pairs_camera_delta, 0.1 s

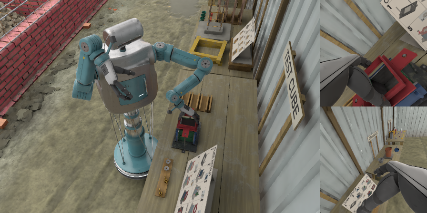R -119 -89 1003, 77 36 53, -6 86 -50, 96, tips 15 -12 123, 21 106 124, 4 106 125. L 184 90 1619, 6 64 77, -97 -15 20, 96, tips 15 12 123, 22 -111 122, 5 -109 125. Base. Camera 1421, -2 -68 -73

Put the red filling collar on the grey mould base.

R: position x=-1 y=+0 z=+0 | L: position x=+0 y=+7 z=+7 rotation rx=+0.0 ry=+0.1 rz=+0.0 grip=-4 thumb thumb_x=-1 thumb_y=-32 thumb_z=+2 index index_x=-1 index_y=+35 index_z=+6 middle middle_x=+0 middle_y=+20 middle_z=+2 | base forward=+0 left=+0 turn_left=+0.0
